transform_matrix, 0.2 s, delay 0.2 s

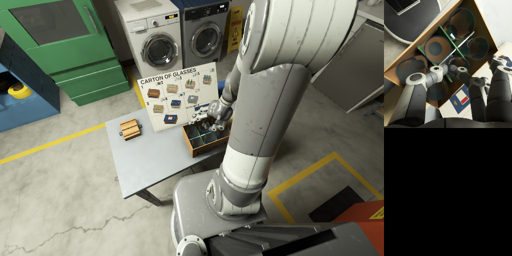R 403 -52 103, -2 32 -95, 58 78 25, 0, tips 0 -12 175, 30 98 175, 0 10 178, -30 96 175. Base. Camera 7 140 773, 52 -13 -84, -24 -97 0
matrix: -0.818 0.575 -0.023 0.403 0.540 0.780 0.317 -0.052 0.200 0.247 -0.948 0.103; gripper: 0.000; thumb: 0.000 -0.012 0.175; index: 0.030 0.098 0.175; middle: 0.000 0.010 0.178; ring: -0.030 0.096 0.175
base: 0.000 0.000 0.000

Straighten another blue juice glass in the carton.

matrix: -0.818 0.575 -0.022 0.403 0.540 0.780 0.317 -0.052 0.200 0.248 -0.948 0.104; gripper: 0.005; thumb: 0.000 -0.010 0.175; index: 0.030 0.117 0.164; middle: 0.000 0.019 0.177; ring: -0.030 0.115 0.164
